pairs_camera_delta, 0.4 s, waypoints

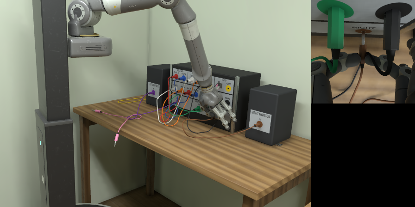R 305 71 1742, 32 79 53, 65 23 -73, 7, tips 0 -17 159, 30 94 177, 0 13 161, -30 93 177. Camera 599, 3 -96 -27

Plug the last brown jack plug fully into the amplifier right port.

position x=+5 y=-1 z=+3 rotation rx=-0.1 ry=+0.1 rz=+0.0 grip=-7 thumb thumb_x=+0 thumb_y=+11 thumb_z=-6 index index_x=+0 index_y=+0 index_z=+0 middle middle_x=+0 middle_y=-17 middle_z=-10 ring ring_x=+0 ring_y=+0 ring_z=+0
